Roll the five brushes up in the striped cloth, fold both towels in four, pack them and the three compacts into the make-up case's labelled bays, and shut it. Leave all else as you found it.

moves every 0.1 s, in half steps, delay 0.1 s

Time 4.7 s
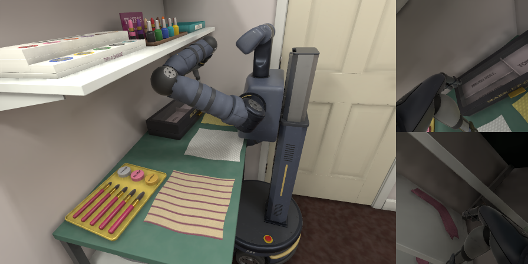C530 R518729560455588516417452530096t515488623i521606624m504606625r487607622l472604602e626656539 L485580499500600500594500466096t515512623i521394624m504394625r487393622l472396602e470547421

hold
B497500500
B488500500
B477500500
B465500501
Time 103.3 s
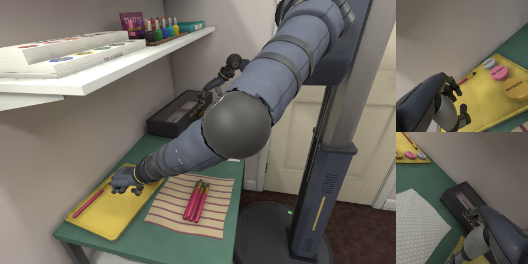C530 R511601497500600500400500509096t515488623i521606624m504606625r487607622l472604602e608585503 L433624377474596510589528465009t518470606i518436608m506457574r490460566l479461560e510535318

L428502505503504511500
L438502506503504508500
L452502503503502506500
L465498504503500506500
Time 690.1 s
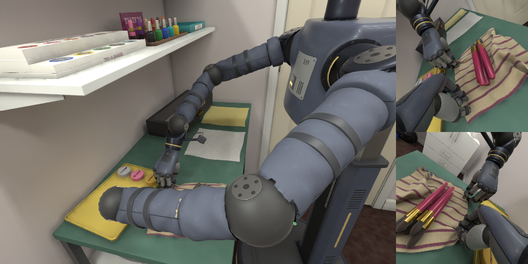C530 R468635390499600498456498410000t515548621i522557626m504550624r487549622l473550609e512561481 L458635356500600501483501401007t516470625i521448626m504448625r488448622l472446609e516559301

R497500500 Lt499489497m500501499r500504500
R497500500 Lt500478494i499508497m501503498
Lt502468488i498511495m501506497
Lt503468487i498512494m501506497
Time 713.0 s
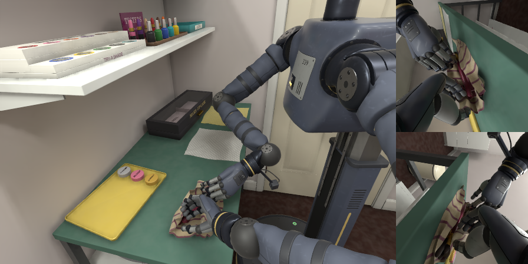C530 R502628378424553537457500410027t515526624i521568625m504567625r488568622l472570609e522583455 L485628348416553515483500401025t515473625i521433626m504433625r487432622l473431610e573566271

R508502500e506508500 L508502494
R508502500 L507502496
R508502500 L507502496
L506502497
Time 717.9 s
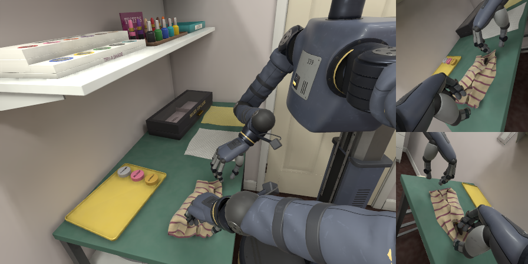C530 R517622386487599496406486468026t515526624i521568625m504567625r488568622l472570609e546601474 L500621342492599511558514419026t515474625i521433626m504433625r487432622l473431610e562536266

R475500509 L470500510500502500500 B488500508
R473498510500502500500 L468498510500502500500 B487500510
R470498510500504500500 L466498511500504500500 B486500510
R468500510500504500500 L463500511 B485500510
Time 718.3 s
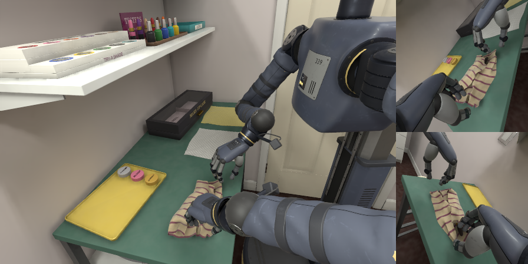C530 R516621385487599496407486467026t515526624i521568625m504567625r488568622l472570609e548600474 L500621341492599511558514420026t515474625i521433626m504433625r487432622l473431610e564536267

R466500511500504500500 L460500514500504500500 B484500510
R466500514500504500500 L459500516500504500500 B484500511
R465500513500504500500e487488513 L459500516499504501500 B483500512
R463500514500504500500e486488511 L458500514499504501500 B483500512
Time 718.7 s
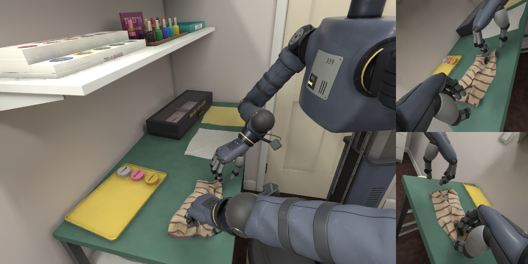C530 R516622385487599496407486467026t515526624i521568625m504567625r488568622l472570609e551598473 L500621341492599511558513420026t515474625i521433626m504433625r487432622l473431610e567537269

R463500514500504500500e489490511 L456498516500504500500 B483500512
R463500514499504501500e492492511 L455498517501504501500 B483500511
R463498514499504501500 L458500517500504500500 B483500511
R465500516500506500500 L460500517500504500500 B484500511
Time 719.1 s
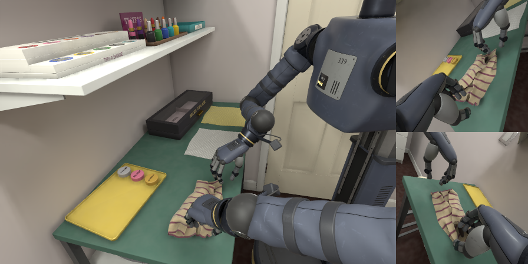C530 R516622384487599495407486467026t515526624i521568625m504567625r488568622l472570609e553596474 L500621340492599511558514420026t515474625i521433626m504433625r487432622l473431610e570539270

R468500516 L460498517500504500500 B485500511
R469500514500504500500 L460500517500504500500 B485500510
R469500514500504500500 L462500516500504500500 B486500509
R470498513500504500500 L465500516500504503500 B487500509
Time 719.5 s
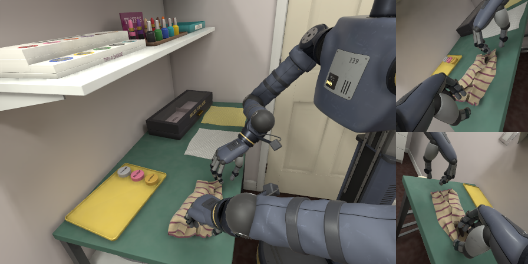C530 R516622385487599496406486467026t515526624i521568625m504567625r488568622l472570609e557594474 L500621340492599511558514420026t515474625i521433626m504433625r487432622l473431610e574542274

R475498511500504500500 L469500514 B489500508
R477500511500504500500 L472500514500504500500 B490500507
R480500511500504500500 L475500511 B491500506
R483500511 L479500513500502500500 B492500505
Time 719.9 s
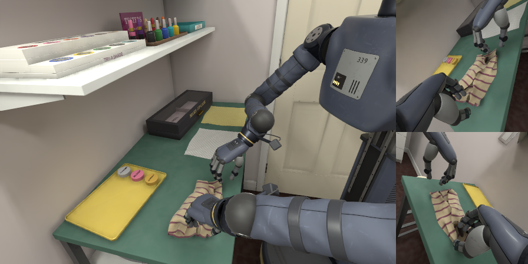C530 R516622385487599496406487468026t515526624i521568625m504567625r488568622l472570609e559593473 L499621341492599511558514420026t515474625i521433626m504433625r487432622l473431610e577545277

R487500510500502500500 L483500511500502500500 B494500504
R489500509 L487500510500502500500 B495500502
R493500507500502500500 L490500507500502500500 B497500501
R497500506 L494500506
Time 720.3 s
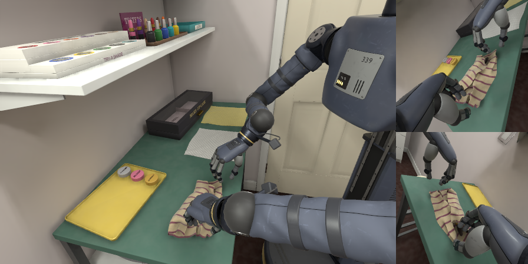C530 R516621386487599496406487468026t515526624i521568625m504567625r488568622l472570609e560593474 L499621342492599511558514420026t515474625i521433626m504433625r487432622l473431610e577545278

R499500504 L496500504
R499500504500502500500 L497500503
hold
hold
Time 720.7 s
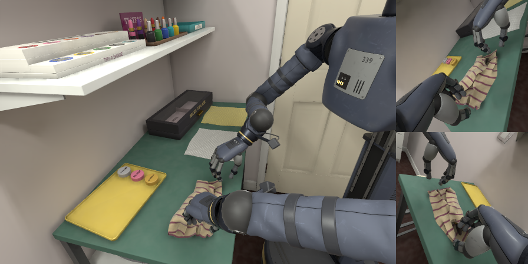C530 R516621387487599496406487469026t515526624i521568625m504567625r488568622l472570609e561593475 L499621342492599511557514419026t515474625i521433626m504433625r487432622l473431610e577546279

R501500499
hold
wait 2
R497502492503500494500t500493500i500507500m500507500r500507500l500508500 L503502506494502497500t500507500i500493500m500493500r500493500l500493500
R496504482504498487500t500491500i500508500m500509500r500509500l500509500 L504504510489504492500t500509500i500491500m500491500r500491500l500490500
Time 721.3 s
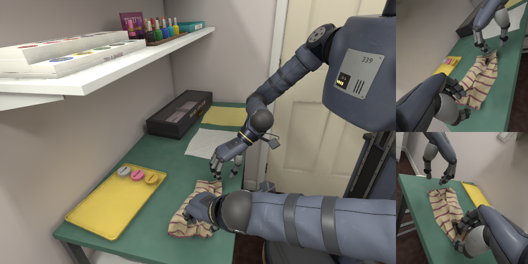C530 R516622386488599496406487469026t515526624i521568625m504568625r488568622l472570609e561593475 L499621342492599511557513419026t515474625i521433626m504433625r487432622l473431610e577546279

R494506475506496480500 L506508514483504489500m500492500
R493510473508496477500 L507512516480504486500
R493512473508496477500i500501500 L507514516480504486500
R494512475506498480500 L506516511482504487500
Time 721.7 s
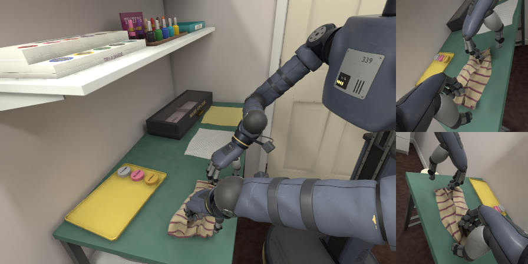C530 R515624381502600501406502467043t515518624i521576625m504576625r488577622l472579609e557592467 L500623345501600499555498417043t515482625i521424626m504424625r487423622l473421610e571542283

R496516482504498484500 L506518508486504492500
R497518486504498490500 L504518507490502496500
R497520492503500494500 L504520504494502497500
R500522497 L503520503
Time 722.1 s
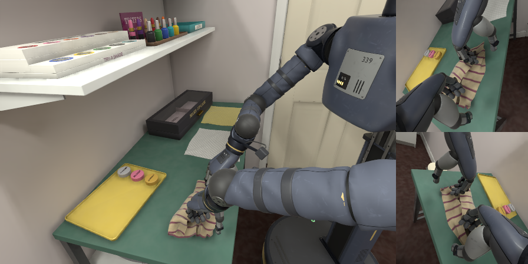C530 R514628377513599505407514466044t515517624i521576625m504576625r488577622l472579609e555590460 L502628346507599489553487416043t515482625i521424626m504424625r487423622l473421610e565540288

R500522500 L501522501499500499500
R500522500 L499522501e494506509
R500518500 L500520500e492504509
R501514501 L500514500e496504504
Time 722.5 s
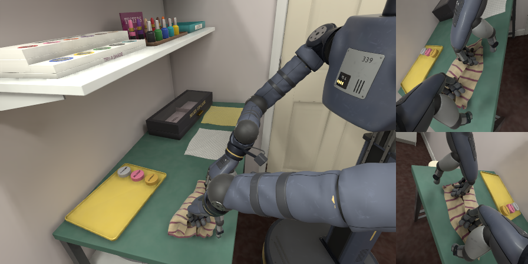C530 R514632377513599505407514466044t515517624i521576625m504576625r488577622l472579609e556591460 L502632347508599488553486416043t515482625i521424626m504424625r487423622l473421610e565542290

hold
Lm500499500
hold
Ri500501500
hold
R503502500 L501504499
R507504499 L501508499
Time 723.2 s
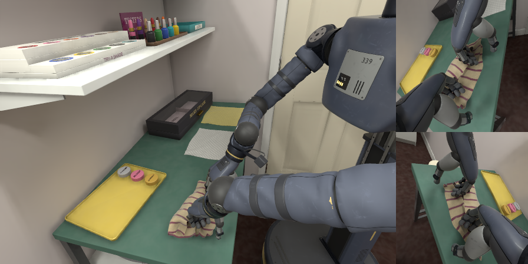C530 R514633377513599505407514466044t515517624i521576625m504576625r488577622l472579609e557592460 L502633347507599488553486416044t515483625i521424626m504424625r487423622l473421610e564543290

R508506497 L501510499
R507506496 L503510500
R506508497 L503512500m500497502
R504508499 L503510500m500494502
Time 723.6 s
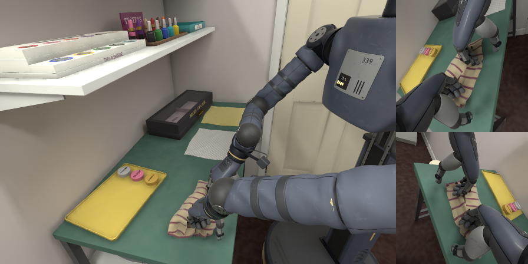C530 R516634377513599505407514466044t515517624i521577625m504576625r488577622l472579609e558593460 L502634346507599488553486416043t515483625i521424626m504426625r487423622l473421610e564544290

Ri500499500
R503504500 Li500499500
hold
hold
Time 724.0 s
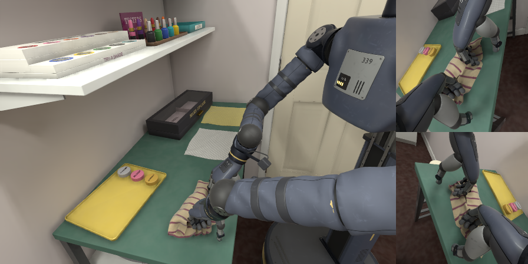C530 R517634377512599504407513466045t515517624i521577625m504576625r488577622l472579609e558593460 L502635346507599489553487416044t515483625i521424625m504424625r487423622l473421610e564544290

R500506500499498504500t500505500i500495500m500495500r500495500l500495500 L499506501504502501500t500494500i500504500m500505500r500505500l500503500
R499506499496498510500e504498513 L499506501509502506500
R499508499494498511500i500495500m500495500r500495500 L499506501511502508500i500504500m500505500r500505500
R499508499494498511500t500504500i500495500m500495500r500495500l501495500 L499506501513502507500t500495500i500504500m500505500r500505500l500503500
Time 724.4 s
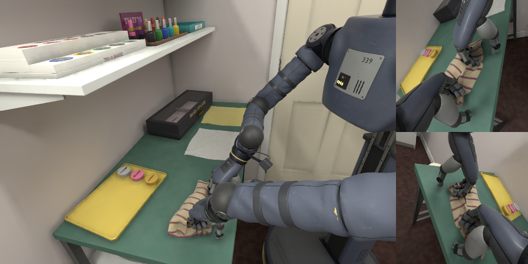C530 R516635376506600502407506465036t515521624i521573625m504572625r488572622l472574609e559593462 L502635347503600494552493415034t515477625i521428625m504428625r487428622l472424610e566546288

R499506499496498513500t500503500i500495500m500495500r500495500l501495500 L497506503513502507500t500496500i500504500m500505500r500505500l500503500
R497506500497498511500t500504500i501495500m500495500r500495500l500495500 L497506503510500507500t500495500i500504500m500505500r500505500l500503500
R496506499497498506500t500504500i501495500m500495500r500495500l500495500 L497504503507500504500t500495499i500503500m500505500r500506500l500504500
R496504499499498501500t500504500i500495500m500495500r500495500l500495500 L496504504i500504500m500505500r500505500l500504500
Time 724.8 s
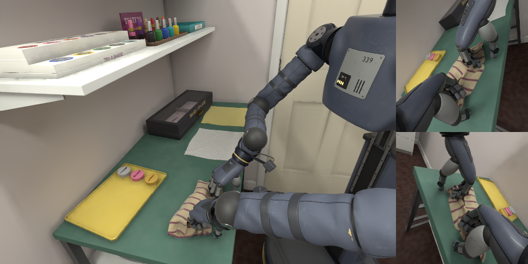C530 R515636376499600500407498464028t515525624i521569625m504567625r488567622l472569609e560594463 L501635348499600501552501415027t515475625i521433625m504434625r487433622l472427610e569549287

R494504497t500505500i500495500m500495500r500495500l500495500 L494506506501502501500t500493499i500504500m500505500r500506500l500504500
R492504497t500506500i500494500m500495500r500494500l500495500 L493506507t501494500i500504500m500505500r500506500l500505500
R492504497500498500500t500507500i500494500m500495500r500494500l500495500 L493504507t500494500i500504500m500505500r500506500l500505500
R489504497t500508500i500494500m500495500r500494500l500495500 L493506507501502501500t500492499i500504500m500505500r500506500l500506500
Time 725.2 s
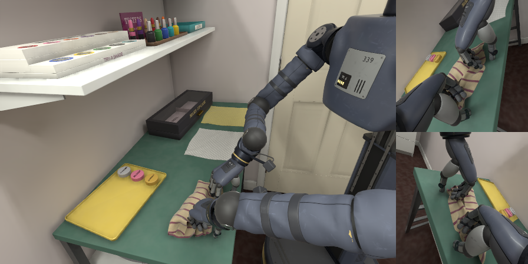C530 R514635376499600499407498463021t515526625i521563626m504561626r488561622l472563609e560594463 L501635349499600501551502414022t515476625i521437625m504440625r487440622l472432610e569550287

R490506499500498503500t500508500i500493500m500494500r500494500l500495500 L494506509t500490499i500504500m500505500r500506500l500506499
R490506499t501510499i500493500m500494500r500494500l500495500 L494506509503502500500t500490499i500504500m500505500r500506500l500506499
R490506499t501512499i500493500m500494500r500494500l500494500 Lt500491499i500504500m500505500r500506500l500506500
Rt501513498i500493499m500494499r500494500l500494500 L494506506t500492499i500504500m500505500r500506500
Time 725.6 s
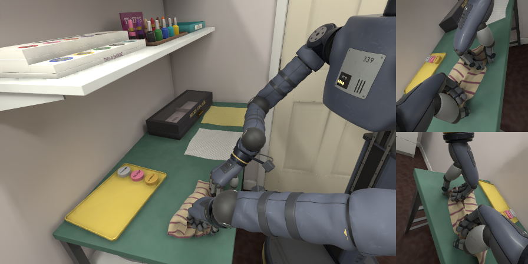C530 R513635375498600499408497462009t515530626i521555626m504553626r488552622l472556609e559594463 L500635350499600502550503413011t515470625i521443625m504447625r487448622l472440609e568551288

R492506500t500511499i500493499m500494500r500495500l500494500 L496506504501502501500t500491499i500504500m500505500r500505500l501505500
R494506500499498501500t500510499i500494499m500495500l501495500 Lt500490499i500505500m500505500l501506500
Rt500509499i500496499m500497500 Lt500491499i500505500l500506500
Rt500510498 Lt500489499i500505500l500505500
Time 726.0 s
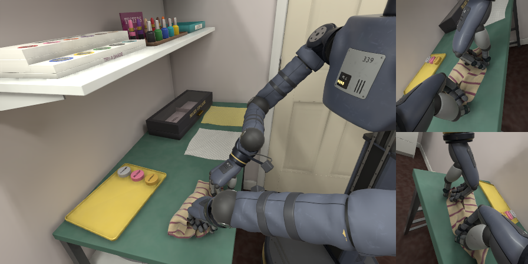C530 R512635375497600498408497461000t515537626i521549625m504548626r488548622l472550610e559594463 L500635350498600502549503413003t515468626i521447625m504452626r487453622l472446609e568551288

Rm500499499 Lt500489499i500505499l500504500
Rt502517494i499493497m500496498 Lt500489499i500504499
Rt503526489i498487494m501494496 L497508503501502501500t500487498
Rt504532485i498484493m501492496 Lt501481494i500506498m500503498
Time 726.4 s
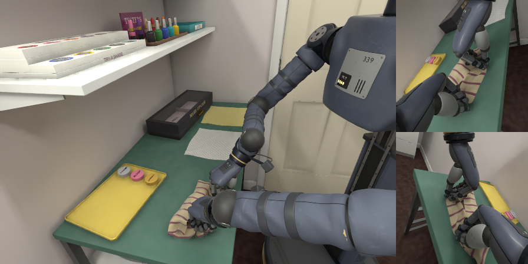C530 R512635375497600498408497461000t514541625i521549625m504546625r488547622l473549609e559594463 L500635350498600502549503413000t515465627i521451625m504453626r487453622l472451610e568551288

Lt503470489i499513495m501506497
Rt505527486i498483492 Lt504461483i498517492m501509495
hold
Lt504470486
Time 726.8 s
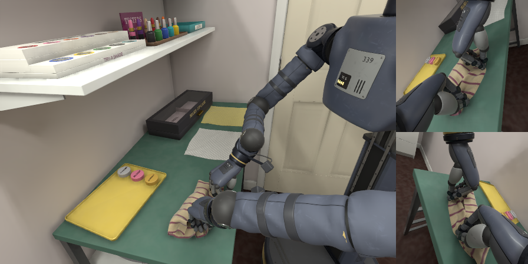C530 R512636375497600498408497461000t514545624i521550625m504544624r488547622l473549609e559594463 L500636351498600503549503413000t514454624i522455624m504453625r487453622l472451609e568552288

L497504500
Rt504526487
R499502501 L499502499
R499498501 L499498499
R499494501 L499494499
R499488501 L499490499
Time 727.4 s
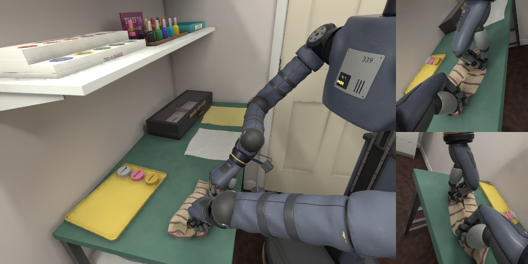C530 R512635375497600498408497461000t514545624i521550626m504544624r488547622l473549609e559594463 L500635351498600503549504413000t513453624i521454624m504452625r487453622l472451609e568552288

R500486500 L500486500
R501488499 L501486501
R501490499 L500488500
R500490500 L500490500
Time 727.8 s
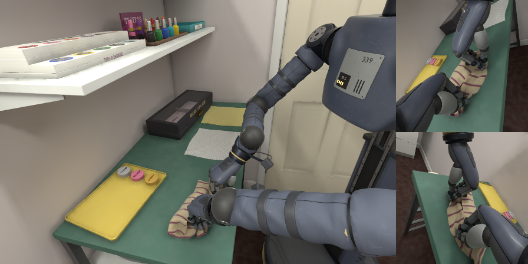C530 R512633375497600498408497461000t514545624i521550626m504544624r488547622l473549609e558593463 L500633351498600503549504413000t513453624i521453624m504452626r487453622l472451609e569550287

R500492500
Rt501498501i500500499m500506501r500503500l500504500 L500498500
hold
Rt501500500i500498499m500505501
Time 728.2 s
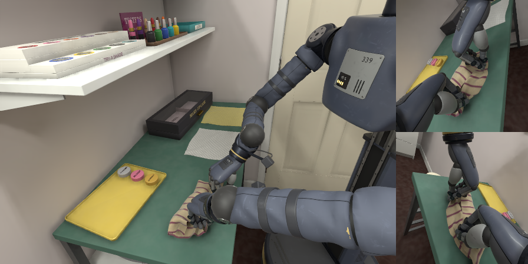C530 R512632375497600499408497461000t514545624i521551626m504545624r488548622l473549609e558593463 L500632351498600503549504413000t513453624i521453624m504452626r487453622l472451609e569550287

Rt501513495i499491497m500500499
Rt501509497i499492498
Rt500501499i500496499m499502501
hold
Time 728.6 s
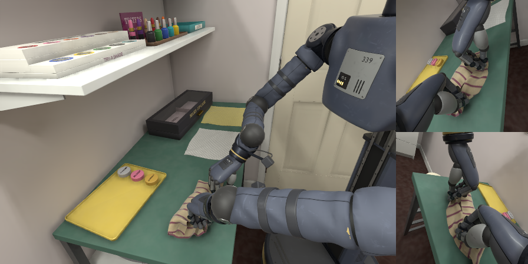C530 R512632375497600498408497461000t515545624i521553626m504548624r488550622l473553609e558593463 L500632351498600503549504413000t513453624i521453624m504452626r487453622l472451609e569550287

Rt500499499i500497499m499503501
Rt500501499m500502501
Rt500502499
Rt500503499i500497499
R501498501499500501500t500502499i500498499r500501500l500501500 L500498500
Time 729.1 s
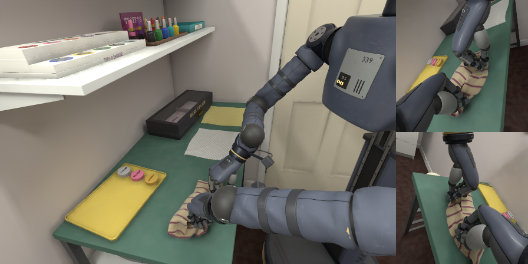C530 R512632375497600498408497461000t514543624i522552626m504550625r488550622l473553610e558593463 L500632351498600503549504413000t513453624i521453624m504452626r487453622l472451609e569550287

R506496503497502506500t500496500i500504500m500506500r500507500l499506500 L500496500503498500500
R511494506496506510500t500487501i500507500m500513501r500510500l499513500 L501494499506498503500
R516494507494510514500t500483501i500512500m500519503r500513500l499514500 L501492499509496506500
R517492508494512517500i500514500m500512500r500508499l500508500 L501490499509496506500
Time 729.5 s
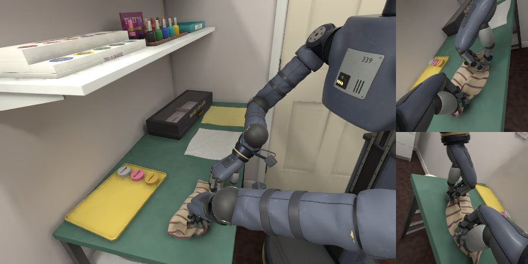C530 R514630376490599496407489465012t514533624i522558626m504562626r488560622l472564610e561595465 L499630351496600507550508414000t513453624i521453624m504452626r487453622l472451609e570550286

R516494510494512517500r500508500l501506500 L501490499509496506500
R514496511494512517500t501498500r500505500 L501492499509496506500
R513498510496512518500t501500500i499501500e517512508 L501492499509496506500
R513498507496512518500 L501492499509496506500
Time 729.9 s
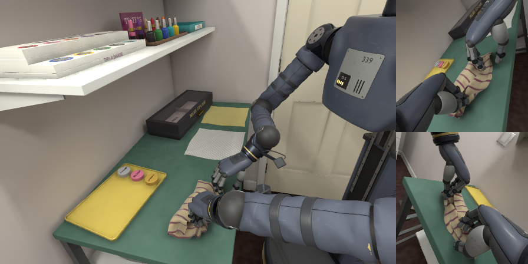C530 R516629377479597493406478473027t515526624i522568626m504567625r488567622l473569610e564598467 L500629350492599512552514416000t513453624i521453624m504452626r487453622l472451609e573551284

R511500508496512518500 L500492500509496506500
R510502510496512518500 L500492500509496506500
R509504508497514517500 L501492499509496506500
R509506508497514517500 L500492500509496506500
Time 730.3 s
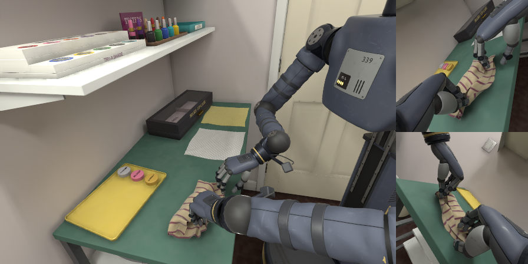C530 R518629379465593493408464482026t515526624i521567626m504567625r488568622l473569610e569600468 L499627351488598518554521418000t513453624i521453624m504452626r487453622l472451609e576553282

R509506508497512517500 L500494500509496506500
R507506507499512518500 L499494499509498506500
R507508507499512518500 L500492500509498506500
R507510507499512518500 L500494500507496504500
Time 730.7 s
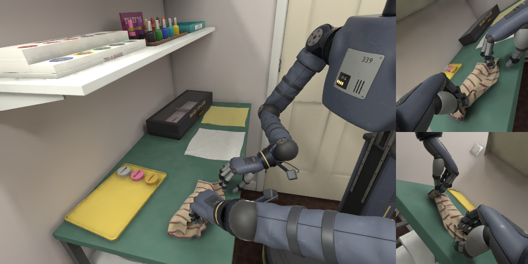C530 R519630381451587496413451492026t515526624i521567626m504567625r488568622l473569610e574604466 L499625351483596524554530421000t513453624i521453624m504452626r487453622l472451609e580557280

R506510506499512516500 L499494501506496503500
R504510504499510513500e507504490 L499496501504498504500
R503506503499508510500 L499498501504498504500
R501504504 L500498500
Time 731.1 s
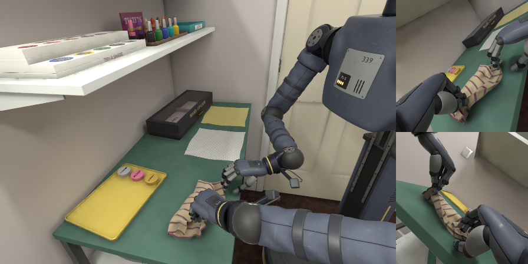C530 R520632382442582499418442499026t515526624i521567626m504567625r488568622l473569610e576605464 L499624351480594527555534424000t513453624i521453624m504452626r487453622l472451609e582558279

R501502501500502503500
hold
hold
R489502489501498501500
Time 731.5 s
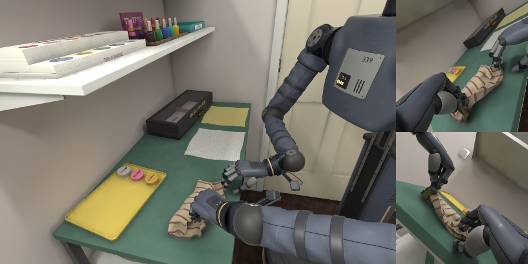C530 R520632382441581499419441500026t515526624i521567626m504567625r488568622l473569610e577605464 L499624351480594528555534424000t513453624i521453624m504452626r487453622l472451609e582558279

R479502476501496501500
R474500469500496503500
R474500469499496501500
R477500472499496501500
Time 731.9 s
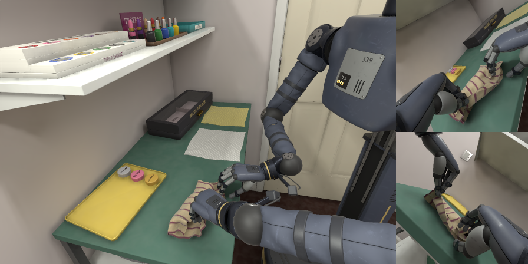C530 R516633377440580498420440498026t515526624i521567626m504567625r488568622l473569610e575605460 L499624351480594528555534424000t513453624i521453624m504452626r487453622l472451609e582558279

R483500475500498503500
R486502475
R487500476500500503500
R486500486
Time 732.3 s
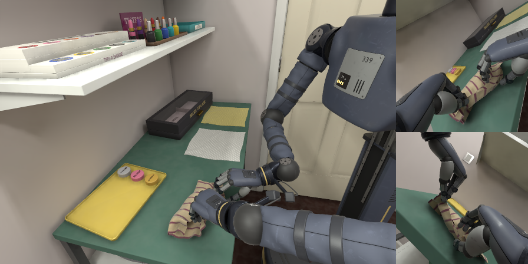C530 R512633372439579498421439497026t515527624i521567626m504567625r488568622l473569610e573604455 L499624351480594528555534424000t513453624i521453624m504452626r487453622l472451609e582558279

R486500497
R486500503
R487500504e489494503
R486500503
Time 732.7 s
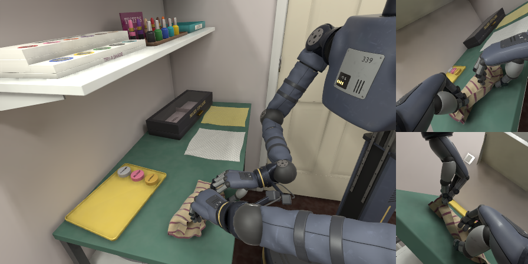C530 R508633371439579498421438497026t515527624i521567626m504567625r488568622l473569610e571603453 L499624351480594528555534424000t513453624i521453624m504452626r487453622l472451609e582558279

R486502503
L500500500
R497500503
R499500501
